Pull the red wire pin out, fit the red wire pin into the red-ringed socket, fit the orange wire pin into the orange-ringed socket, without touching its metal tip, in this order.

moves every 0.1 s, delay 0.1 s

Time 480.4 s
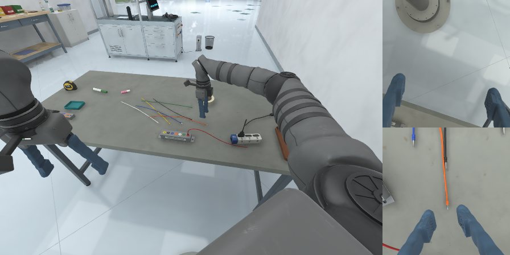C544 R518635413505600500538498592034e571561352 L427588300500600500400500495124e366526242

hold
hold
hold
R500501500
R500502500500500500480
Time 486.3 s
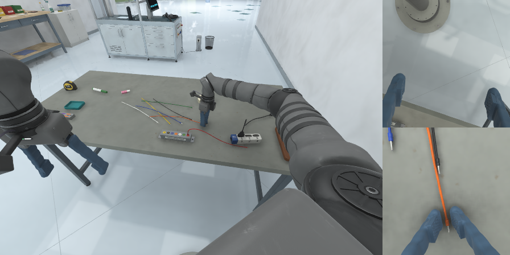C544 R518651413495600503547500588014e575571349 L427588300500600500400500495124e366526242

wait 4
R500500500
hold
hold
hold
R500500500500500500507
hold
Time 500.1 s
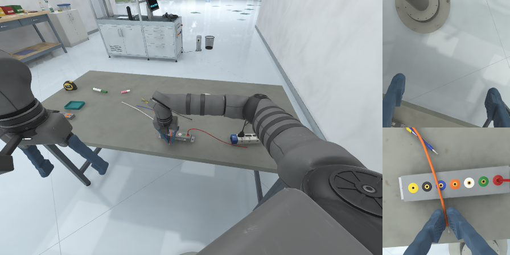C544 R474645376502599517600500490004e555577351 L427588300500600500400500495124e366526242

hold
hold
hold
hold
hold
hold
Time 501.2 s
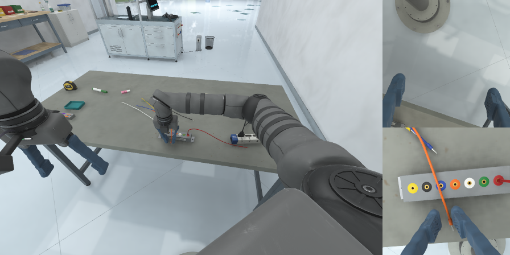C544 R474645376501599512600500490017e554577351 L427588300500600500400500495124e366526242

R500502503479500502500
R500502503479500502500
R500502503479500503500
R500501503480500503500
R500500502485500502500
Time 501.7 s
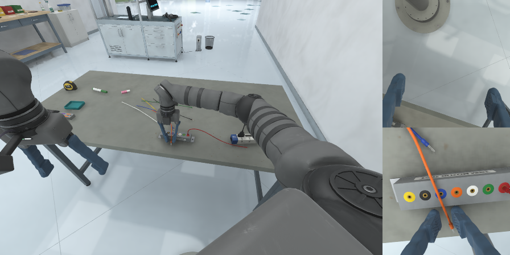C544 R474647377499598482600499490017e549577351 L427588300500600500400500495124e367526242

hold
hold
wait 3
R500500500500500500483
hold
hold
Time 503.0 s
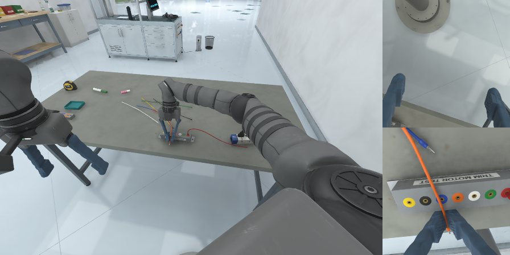C544 R474647378497595469600500490001e545577351 L427588300500600500400500495124e366526242

R500497501507502497500
R500492502514504494500
R501488502519505491500
R502487502521505490500
R502487502521505490500
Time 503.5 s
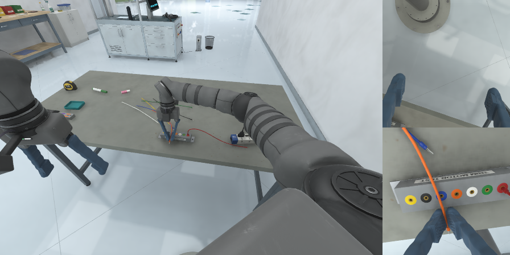C544 R474645378501598481599496487001e547575352 L427588300500600500400500495124e366526242

R502487503521505490500
R502487503521505491500e495482504
R502487504521505491500e493477504
R503487505522505491500e490473504
R503488505522506492500e486471503
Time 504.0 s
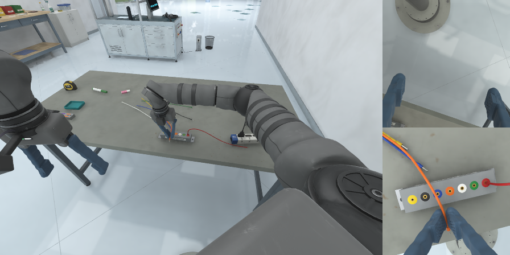C544 R475640379514599510597488477001e546569353 L427588300500600500400500495124e366526242

R504489506522506492500e483471502
R504490506522505492500e480471501
R505492507522505492500e477472499
R505493508522504493500e475474498
R506495509523505493500e472476496
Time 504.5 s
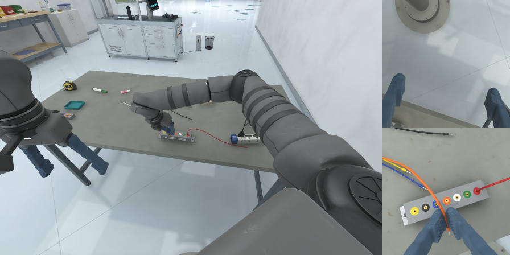C544 R476635381527589538593486466001e540558354 L427588300500600500400500495124e366526242

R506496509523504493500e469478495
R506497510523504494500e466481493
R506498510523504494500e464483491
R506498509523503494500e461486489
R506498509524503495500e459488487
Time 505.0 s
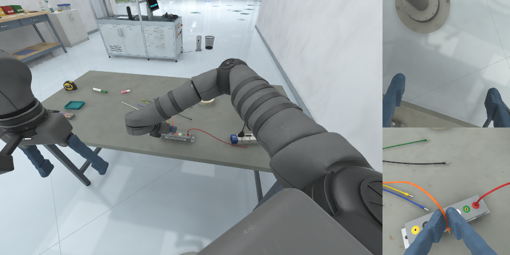C544 R479634385537570561590491457001e528549352 L427588300500600500400500495124e367526242

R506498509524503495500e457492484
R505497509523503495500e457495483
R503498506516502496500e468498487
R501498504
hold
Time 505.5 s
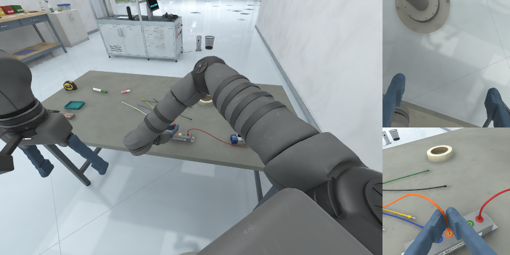C544 R481633389544545578587499452001e512546346 L427588300500600500400500495124e367526242

R501499501501500500500
R500500500
hold
R500501499
R500503499
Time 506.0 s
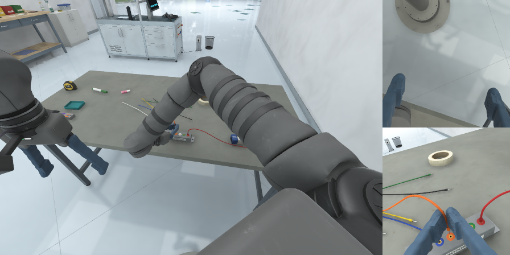C544 R481633389544542579587500451001e510546345 L427588300500600500400500495124e366526242

R500505498
R500505499
R500505499
R500504500
R500504501
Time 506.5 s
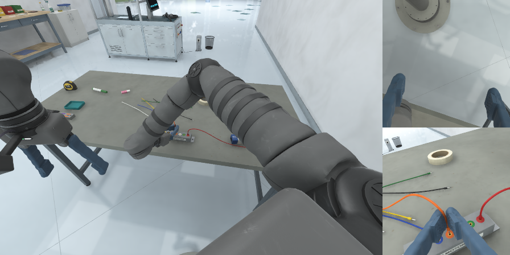C544 R481635389544542579587500451001e510547345 L427588300500600500400500495124e366526242

hold
R500503501
R500503501
R500503501
R500503500
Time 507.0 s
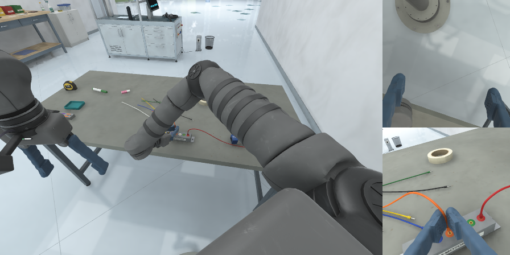C544 R481636389544542579587500451001e509548345 L427588300500600500400500495124e366526242

hold
hold
hold
R501502500
R501500500
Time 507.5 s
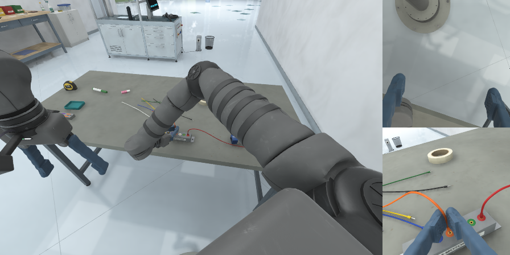C544 R481636389544542579587500451001e509548345 L427588300500600500400500495124e366526242

R501499500
R501498500
hold
hold
hold
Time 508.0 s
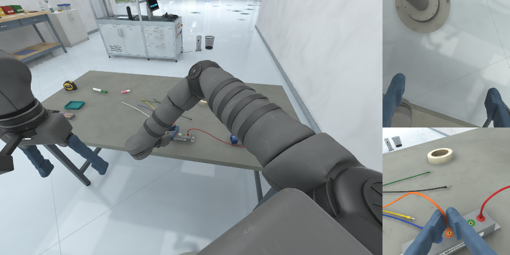C544 R481636389544542579587500452001e510548345 L427588300500600500400500495124e366526242

hold
R500501500
R500502500
R500503500
R500504500
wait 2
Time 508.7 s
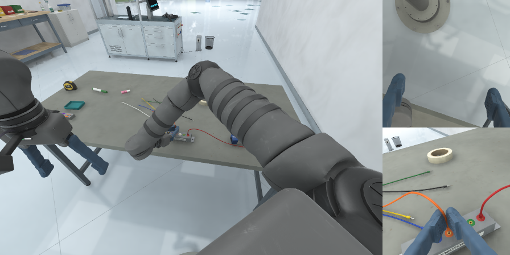C544 R481636389544542579587500451001e510549345 L427588300500600500400500495124e366526242

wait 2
R500502500
R500504500
R500505500
R500506500
R500506500
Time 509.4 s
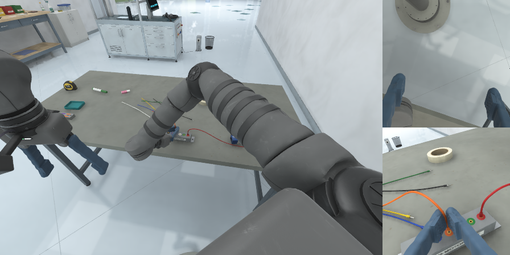C544 R481637389544542579587500451001e509549345 L427588300500600500400500495124e366526242

R500506500
R501507500
R501508500
R501509500
R501509500
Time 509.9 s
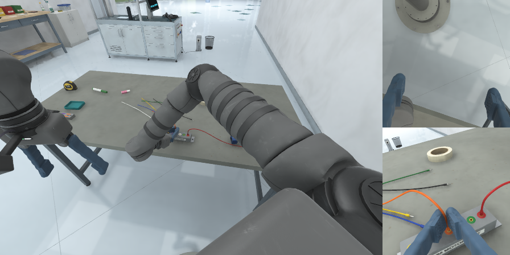C544 R481638389544542579587500451001e509550345 L427588300500600500400500495124e366526242

R501507500
R501508500
R501509500
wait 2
R501505500
R501502500
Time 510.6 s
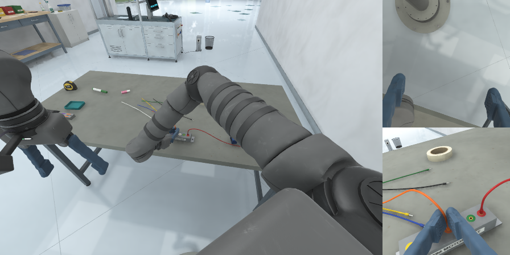C544 R481639389544541580587500451001e508551345 L427588300500600500400500495124e366526243

R501499500
R501496500
hold
R500496500
hold
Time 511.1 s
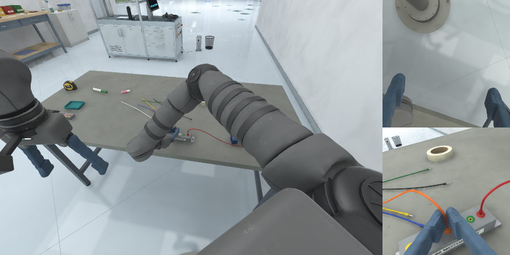C544 R481639389544542579588499452001e509550345 L427588300500600500400500495124e366526242

hold
hold
R500500500
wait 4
R500499500500500500529
hold
hold
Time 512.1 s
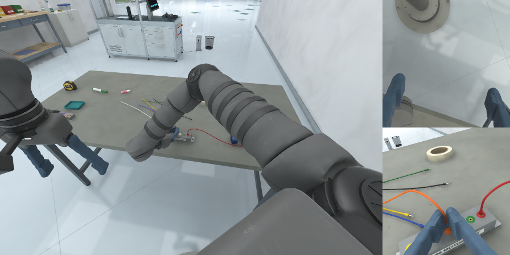C544 R481639389544542579587500451001e509550345 L427588300500600500400500495124e366526242

hold
hold
hold
R499499497
R496494492
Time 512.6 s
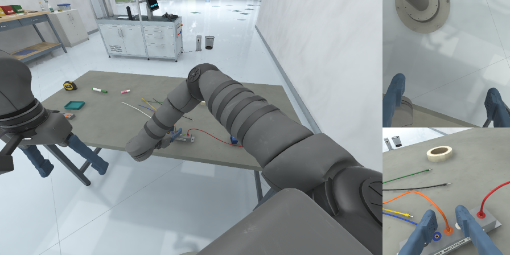C544 R481638389544542579587500451030e509550345 L427588300500600500400500495124e366526242

R492487486
R489483482
R489479480
R489474480
R489469480
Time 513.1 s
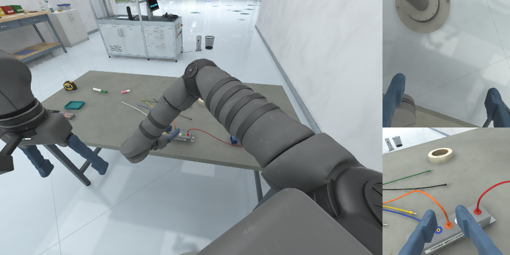C544 R478634384544542579588500452030e507546344 L427588300500600500400500495124e366526242

R489465481
R491466483
R494477489
R497488494
R499496498
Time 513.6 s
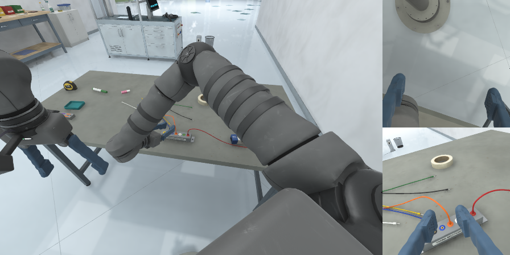C544 R474621377544542579588500452030e504536341 L427588300500600500400500495124e366526242

hold
hold
R499500506494496500484
R498500512487491499500
R497500516482488498500
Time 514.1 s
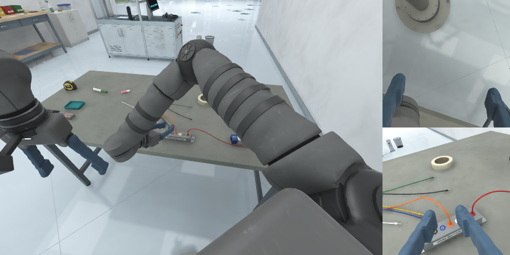C544 R474620376543543579588499452030e504535341 L427588300500600500400500495124e366526242

R497500517480486498500
R496500518479486498500
R497501518479486498500
R497501518479486498500
R497501517479486498500
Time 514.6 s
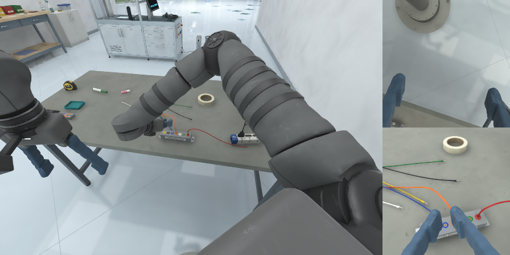C544 R473620383532563571594485471014e520532347 L427588300500600500400500495124e366526242

R497501517479485498500
R497502517480485499500
R496502517481484501500
R496503517483482502500
R496503517484481504500
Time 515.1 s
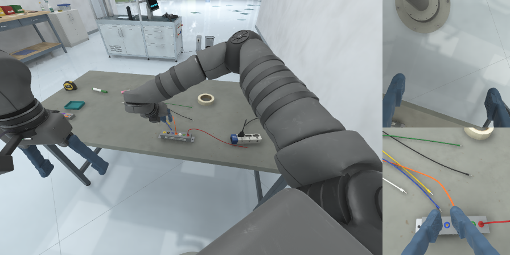C544 R471621390521580556597478496014e534533351 L427588300500600500400500495124e366526242

R496503517485480505500
R497503517485480505500
R497503517485480505500
R497504517485480505500
R496504517485480505500
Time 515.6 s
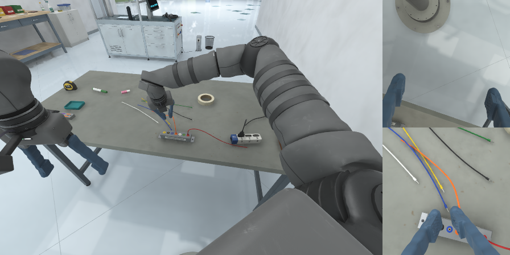C544 R470622397503592540595485527014e545537353 L427588300500600500400500495124e366526242

R496504516485480505500
R496503516486481505500
R498502511490486504500
hold
hold
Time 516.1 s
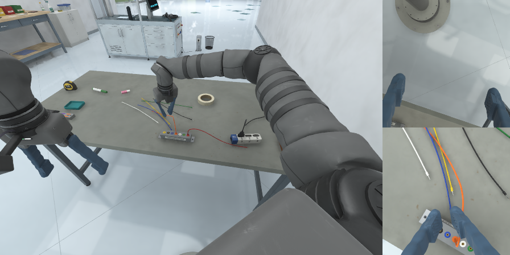C544 R469624403490598519585499552014e548543354 L427588300500600500400500495124e366526242

hold
hold
hold
R500512498500503499500
R499524497500505499500
R499534496
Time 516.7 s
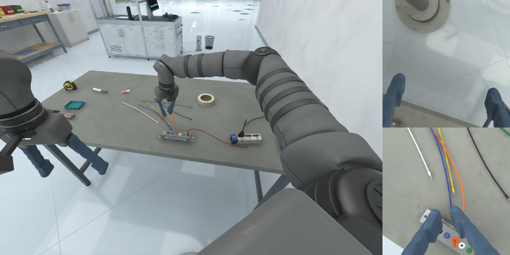C544 R469624404488598518584500554014e549544354 L427588300500600500400500495124e366526242

R500536498500503500500
R502534500
R504532502
R505529503
R506526503
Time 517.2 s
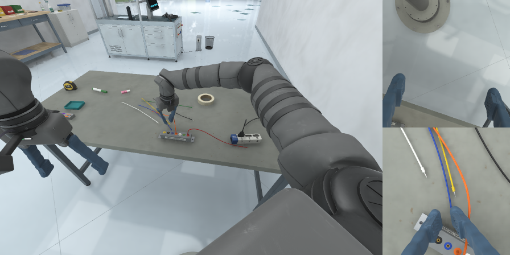C544 R469638403490598518586500550014e547551354 L427588300500600500400500495124e366526242

R504518502
R503510501
hold
hold
hold
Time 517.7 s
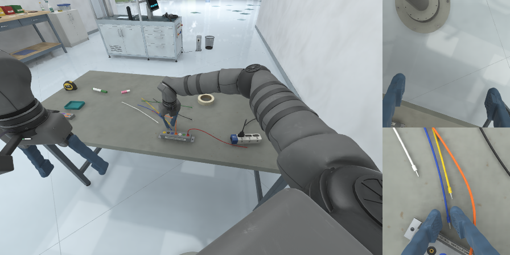C544 R470645404490598518586500550014e547555354 L427588300500600500400500495124e366526242

R501507499
R501512498500501500500
R501516498
R501515499
R500511500
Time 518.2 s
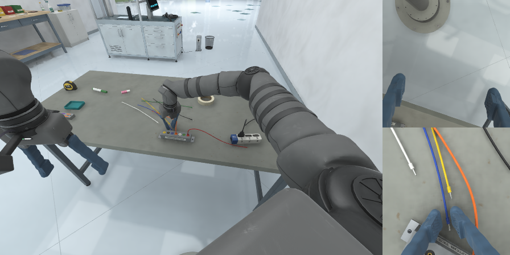C544 R471648403490598518587500550014e547556354 L427588300500600500400500495124e366526242

R500508500
R500506500
R500506500
hold
R500504500500500500493
hold
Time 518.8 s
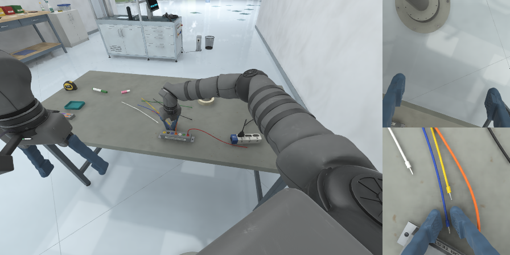C544 R471651403490598518587500549014e546558354 L427588300500600500400500495124e366526242

hold
hold
hold
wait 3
R500502499
R500500499
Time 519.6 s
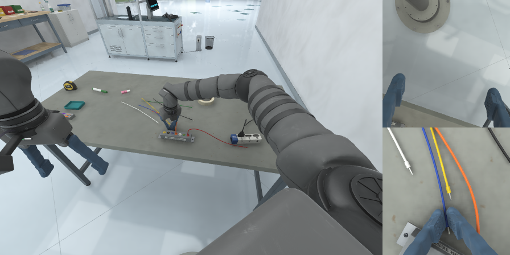C544 R471651403490598518587500549004e546558354 L427588300500600500400500495124e366526242

R500495499
R500491499
R500490500
hold
hold
hold
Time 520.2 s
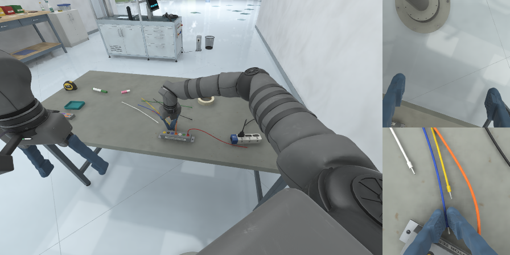C544 R471649403490598518587500549004e547557354 L427588300500600500400500495124e366526242

hold
R500492501497500498500
R500485501494500496500
R500479501491499495500
R500478500490499494500
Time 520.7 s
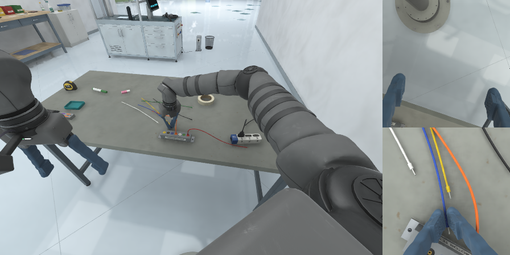C544 R471646403492599515587500549004e546556354 L427588300500600500400500495124e366526242

R502477500489499494500
R501476501489499493500
R503474502488498493500
R504474503488496492500
R506474506488494492500
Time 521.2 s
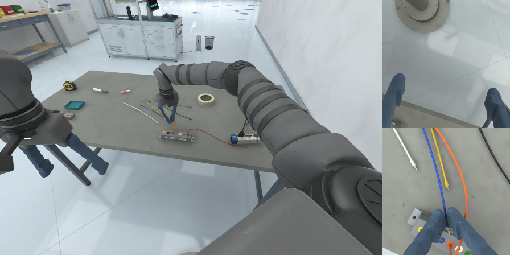C544 R472636404501600499586500551003e535552353 L427588300500600500400500495124e366526242

R508477509489492493500
R511486515494487496500
R515497519499483499500
R517511522505482504500
R517522522509483508500
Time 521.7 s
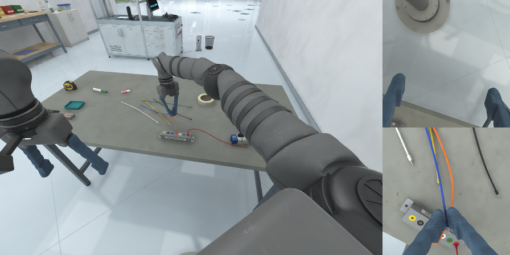C544 R476630409508599490577501564003e521552350 L427588300500600500400500495124e367526242

R514528519511486511500
R510530515511488512500
R506529511511491512500
R504528508510494512500
R503526506509495511500
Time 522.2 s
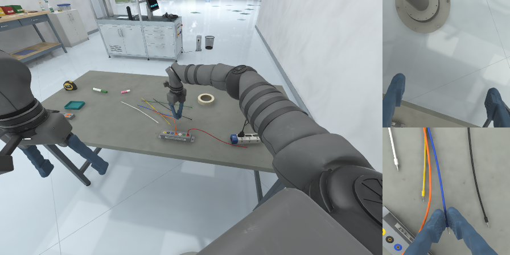C544 R481641416495600504564500577003e538555354 L427588300500600500400500495124e366526242

R503525504508496510500
R502520503506497508500
R501516502
R500510501
hold
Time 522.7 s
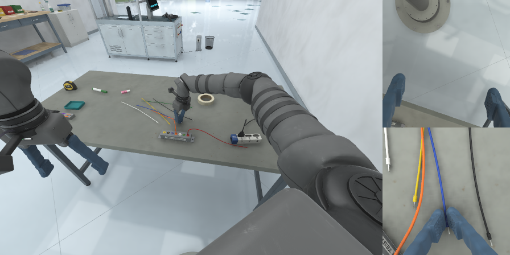C544 R482650417484598513560500580003e550560354 L427588300500600500400500495124e366526242

hold
hold
hold
R500500500500500500508
hold
hold
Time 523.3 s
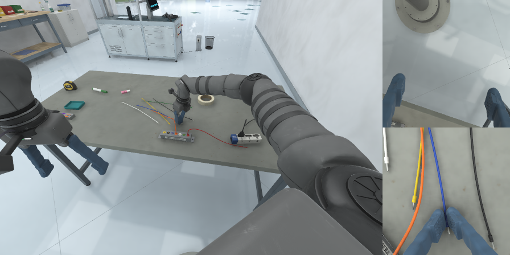C544 R482651417483598513560500580004e550561354 L427588300500600500400500495124e366526242

hold
R499495500
R499485500
R501474501
R502468500
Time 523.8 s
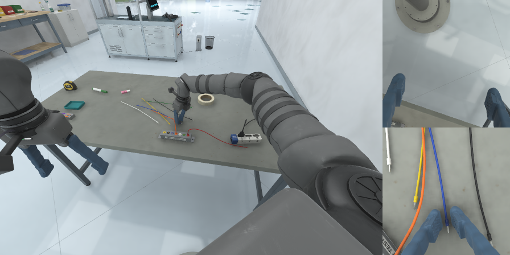C544 R482648417483598513560500580014e550560354 L427588300500600500400500495124e366526242

R506464501500500500540
R510461503500500500540
R515457505500500500540
R520455506499500500540
R521454507499500500540
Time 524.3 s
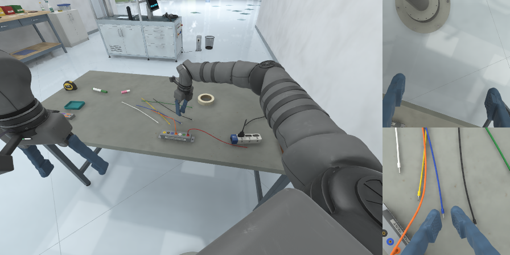C544 R485633418483598513560500580025e555552354 L427588300500600500400500495124e366526242

R523453507499500500522
R519461506
R512475504
hold
hold
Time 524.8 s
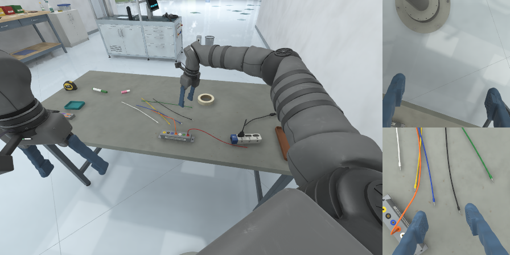C544 R492618421483598513560500580060e561544353 L427588300500600500400500495124e366526242

R501499500
hold
hold
hold
hold
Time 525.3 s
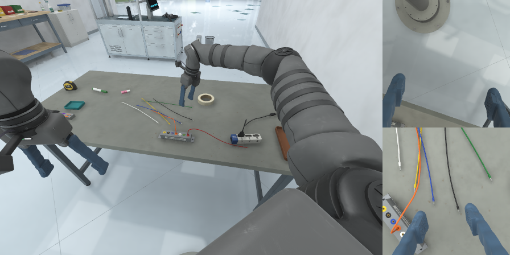C544 R493617421483598512560500580060e562543353 L427588300500600500400500495124e366526242

hold
hold
hold
hold
hold
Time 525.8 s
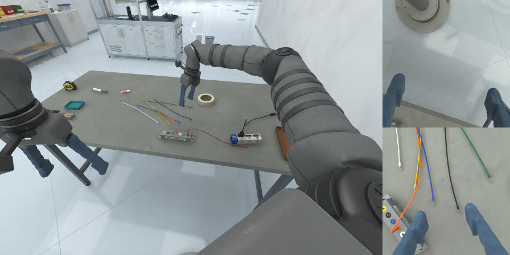C544 R493617421483598512560500580060e562543353 L427588300500600500400500495124e366526242

done
